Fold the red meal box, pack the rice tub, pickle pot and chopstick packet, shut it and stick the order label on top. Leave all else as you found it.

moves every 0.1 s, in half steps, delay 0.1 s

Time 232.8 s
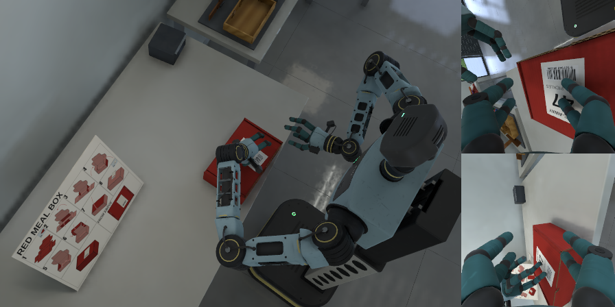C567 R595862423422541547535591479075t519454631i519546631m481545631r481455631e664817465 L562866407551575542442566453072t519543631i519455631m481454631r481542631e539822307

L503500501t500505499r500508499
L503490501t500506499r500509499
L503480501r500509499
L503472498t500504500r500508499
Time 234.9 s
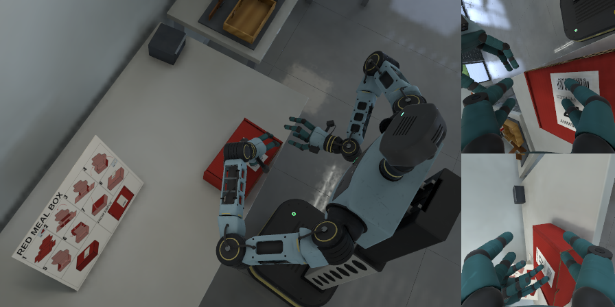C567 R595862424422541547535591479075t519454631i519546631m481545631r481455631e664817465 L569862406554575539439566456078t518549632i519454631m481454631r481549631e538821307

L471454447r500498500
L456466426t500500499i500497500m500497500r500499500
L444478410r500499500
L439484399t500502500i500497500m500496500r500501500
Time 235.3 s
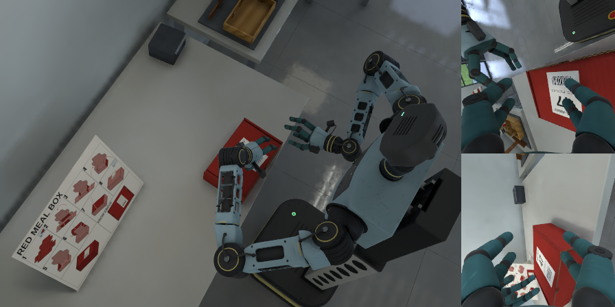C567 R595862423422541547535591479075t519454631i519546631m481545631r481455631e664817465 L564856397554575540440567456079t518548631i519453631m481453631r481549631e537817301

L435488392
L435488389t500503501i500497500m500497500r500503500
L434488390t500502500
L434488390t500503500i500497500m500497500r500504500
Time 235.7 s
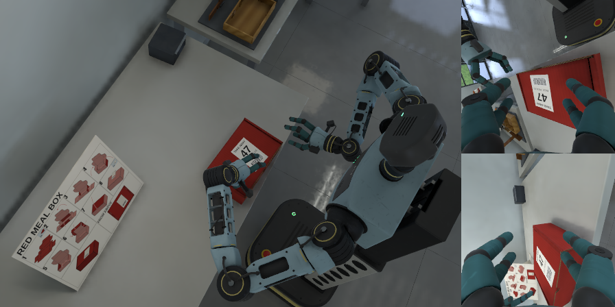C567 R595862423422541547535591479075t519454631i519546631m481545631r481455631e664817465 L551854378554574540440567456085t519551631i519450631m481450631r481550631e539810281

L434488390
L434488390t500503500i500496500m500497500r500503500
L435490389i500497500
L443490403
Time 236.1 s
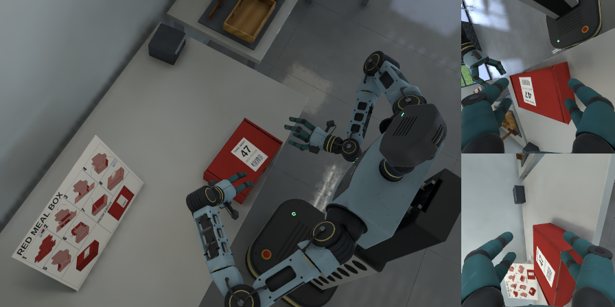C567 R594862423422541547535591479075t519454631i519546631m481545631r481455631e664817465 L541852362554574540440567456090t519554631i519447631m481447631r481553631e542804272

L463494436
L483496468
L495498489
hold
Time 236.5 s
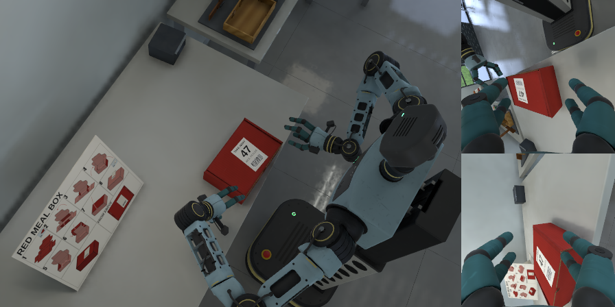C567 R594862423422541547535591479075t519454631i519546631m481545631r481455631e664817465 L534851352554574540440567456092t518554631i519446631m481446631r481554631e545799266

hold
R507494534505502507500t500498500i500502500m500503500r500497500e539486507
R512490567508504511500t500496500i500505500m500505500r500495500e571466514
R517486595509502513500t500496500
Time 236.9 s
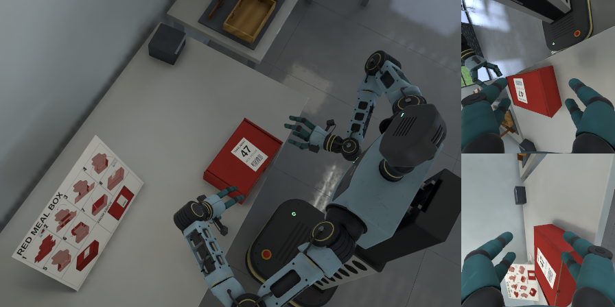C567 R595861426421539548533592480076t519454631i519546631m481546631r481454631e665817466 L534851352554574539440567456092t519554631i519446631m481446631r481554631e545798266

R520486606508500511500t500495500i500505500m500505500r500495500
R518484607503498508500
R518484607499496503500t500495500i500505500m500505500r500495500
R517484605496496498500
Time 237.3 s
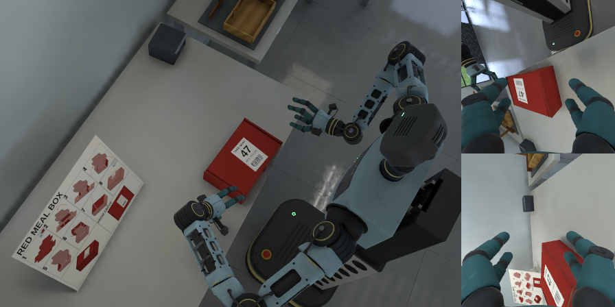C567 R598859445419533548528594483088t519448631i519552632m481552631r481448631e686802468 L534851352554574539440567456092t519554631i519446631m481446631r481554631e545798266

R518484600494496492500
R515488570
R509492538
hold
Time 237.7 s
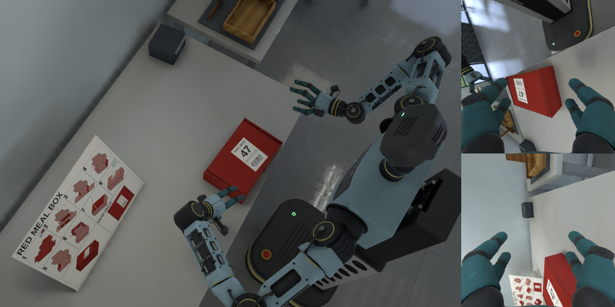C567 R600857458419537546532593481093t519445631i519554632m481554631r481446631e697794465 L534851352554574539440567456092t519554631i519446631m481446631r481554631e545798266

hold
hold
hold
hold
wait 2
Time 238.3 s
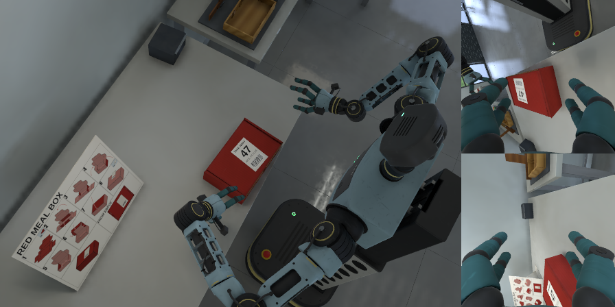C567 R600857459419537546532593481093t519445631i519554632m481554631r481446631e699793464 L534851352554574539440567456092t519554631i519446631m481446631r481554631e545798266

R503498498
hold
hold
hold
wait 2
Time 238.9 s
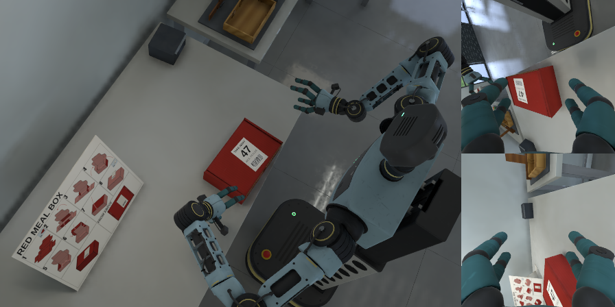C567 R600857458419537546532593481093t519445631i519554632m481554631r481446631e699792464 L534851352554574539440567456092t518554631i519446631m481446631r481554631e545798266

hold
hold
hold
hold
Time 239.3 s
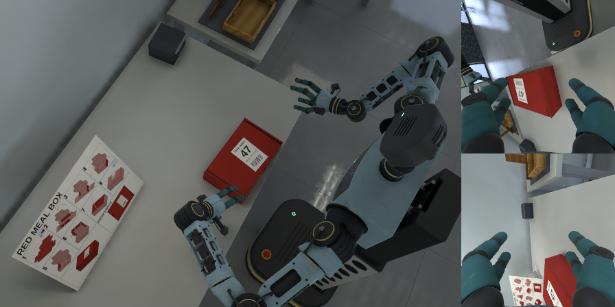C567 R600857458419537546532593481093t519445631i519554632m481554631r481446631e699792464 L534851352554574539440567456092t518554631i519446631m481446631r481554631e545798266

done
